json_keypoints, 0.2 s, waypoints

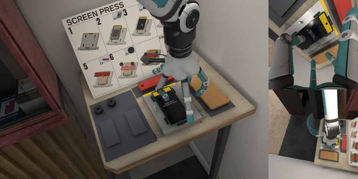R 641 192 85, 1 0 -100, 100 0 1, 83, tips 0 -50 146, 111 -36 131, 29 40 147, -29 40 146, -112 -37 129. Camera 423 -204 575, 13 69 -71, 92 -35 -17
{"arm": {"points": [639.6, 192.1, 205.5, 589.0, 191.9, 85.0, 692.4, 192.3, 86.0], "thumb": [0.0, -49.7, 146.4], "index": [110.7, -36.1, 131.2], "middle": [29.2, 40.0, 146.7], "ring": [-29.5, 40.1, 146.4], "little": [-112.4, -36.5, 129.4]}}

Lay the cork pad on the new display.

{"arm": {"points": [691.7, 191.9, 208.2, 643.3, 191.5, 87.8, 741.8, 191.9, 88.5], "thumb": [0.0, -47.0, 146.4], "index": [111.9, -36.5, 129.5], "middle": [27.4, 38.2, 146.7], "ring": [-28.2, 38.9, 146.4], "little": [-111.0, -36.0, 130.2]}}
